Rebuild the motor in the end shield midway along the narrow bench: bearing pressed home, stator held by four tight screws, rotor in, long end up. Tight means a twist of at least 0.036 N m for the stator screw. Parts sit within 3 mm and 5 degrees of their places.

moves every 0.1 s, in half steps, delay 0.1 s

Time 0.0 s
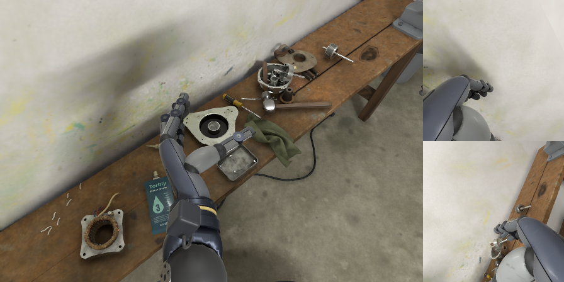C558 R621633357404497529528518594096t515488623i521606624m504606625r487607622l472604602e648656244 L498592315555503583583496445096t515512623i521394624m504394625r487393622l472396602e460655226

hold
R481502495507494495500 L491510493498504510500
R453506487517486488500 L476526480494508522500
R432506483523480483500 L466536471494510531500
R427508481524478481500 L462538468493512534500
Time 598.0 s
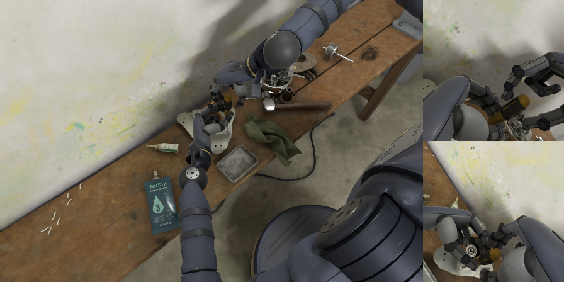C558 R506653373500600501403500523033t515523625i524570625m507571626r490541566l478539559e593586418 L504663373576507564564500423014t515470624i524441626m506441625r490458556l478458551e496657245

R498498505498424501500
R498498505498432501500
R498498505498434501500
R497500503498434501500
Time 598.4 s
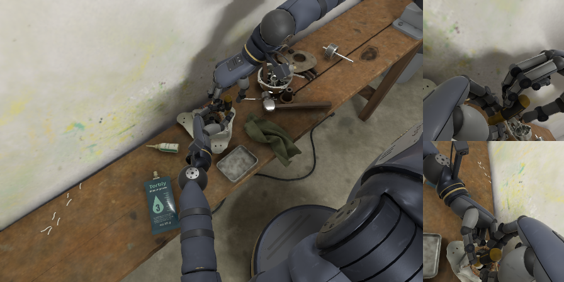C558 R506652374500600501405500467033t515523625i524570625m507571626r490541566l478539559e597587420 L504663373576507564564500423014t515470624i524441626m506441625r490458556l478458551e496657245

R496500502500434500500e494574501 Le500500500
R496498502501428502500e483600492
R499502503500414500500e464596476
R499502503500404500500
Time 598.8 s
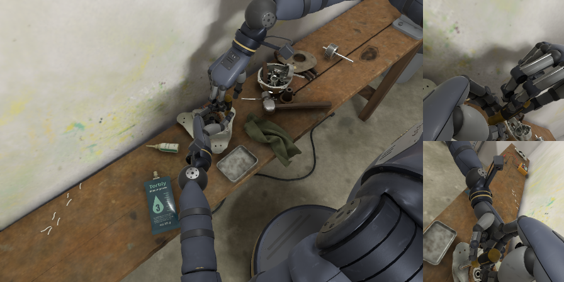C558 R505652375500600500434500425033t515523625i524570625m507571626r490541566l478539559e593604418 L504663373576507564564500423014t515470624i524441626m506441625r490458556l478458551e496657245

R496500500500396500500
R495498498500402500500
R498500494502438499500
R499500494 Lt500488496i499504498r500499499
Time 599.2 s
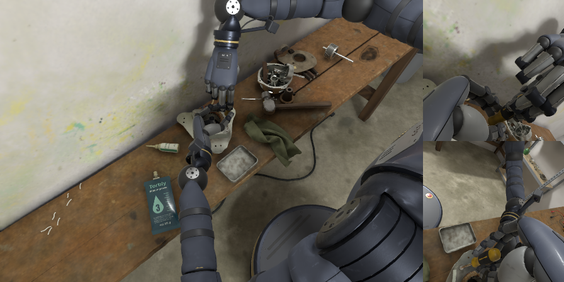C558 R505652375500600499498499400033t515523625i524570625m507571626r490541566l478539559e578607408 L504663373576507564564500423014t515470624i524441626m506441625r490458556l478458551e496657245

hold
hold
R499500498500500500500
R499500498
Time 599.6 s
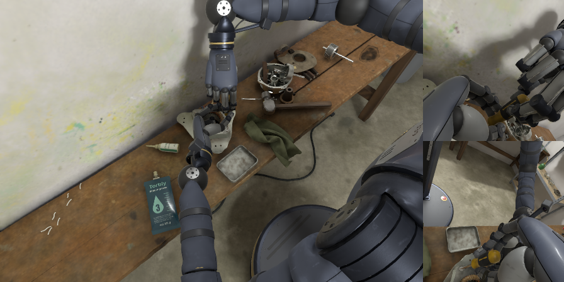C558 R505652374500600500502500400033t515523625i524570625m507571626r490541566l478539559e578607408 L504663373576507564564500423014t515469624i523440625m506440625r490457556l478458550e496657246

Rt500506500i500496500m500494500
hold
Ri500496500m500494500
Rt500505500i500495500m500494500
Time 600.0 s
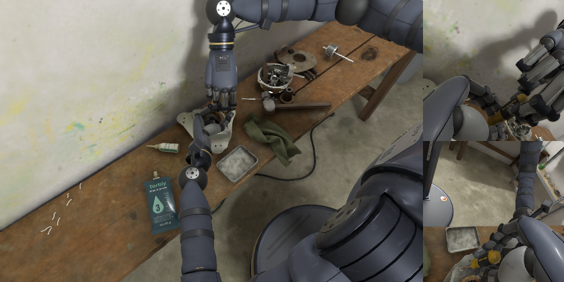C558 R505652374500600500502500400024t515527625i524567625m507566626r490541566l478539559e578607408 L504663373576507564564500423014t515469624i523440625m506440625r490457556l478458550e496657246

Rt500505500m500494500
Ri500495500m500494500
Rt500499499i500495500m500499499
Rt500499499i500495500
